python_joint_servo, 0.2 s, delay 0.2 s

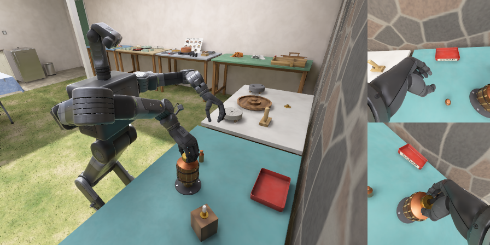R joints 116 20 -116 118 66 -73 109, 435 -40 169, 0 0 -100, 99 -11 0, 37, tips 17 22 124, 21 73 125, 3 74 125, -12 68 122, -27 71 109. L joints 80 61 -69 124 59 -74 89, 474 193 233, 13 -41 -90, -95 -30 0, 28, tips 15 -26 125, 21 -68 125, 4 -69 126, -12 -69 122, -27 -71 109. Torso joints 331. Base. Camera 709 -621 688, -39 78 -49, 90 43 -2
right.servo_j([2.028, 0.358, -2.029, 2.055, 1.150, -1.278, 1.909])
right.gripper.move(0.037)
right.move_thumb(0.017, 0.022, 0.124)
right.move_index(0.021, 0.073, 0.125)
right.move_middle(0.003, 0.074, 0.125)
right.move_ring(-0.012, 0.068, 0.122)
right.move_little(-0.027, 0.071, 0.109)
left.servo_j([1.400, 1.073, -1.198, 2.159, 1.033, -1.285, 1.548])
left.gripper.move(0.028)
left.move_thumb(0.015, -0.026, 0.125)
left.move_index(0.021, -0.068, 0.125)
left.move_middle(0.004, -0.069, 0.126)
left.move_ring(-0.012, -0.069, 0.122)
left.move_little(-0.027, -0.071, 0.109)
torso.move(0.331)
base.move(0.000, 0.000, 0.000)

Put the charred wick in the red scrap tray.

right.servo_j([2.068, 0.570, -2.125, 2.047, 1.260, -0.690, 0.963])
right.gripper.move(0.022)
right.move_thumb(0.018, 0.060, 0.108)
right.move_index(0.021, 0.049, 0.118)
right.move_middle(0.005, 0.061, 0.121)
left.servo_j([1.399, 1.076, -1.198, 2.158, 1.033, -1.282, 1.546])
left.move_thumb(0.015, -0.025, 0.125)
left.move_middle(0.004, -0.068, 0.126)
left.move_ring(-0.012, -0.068, 0.122)
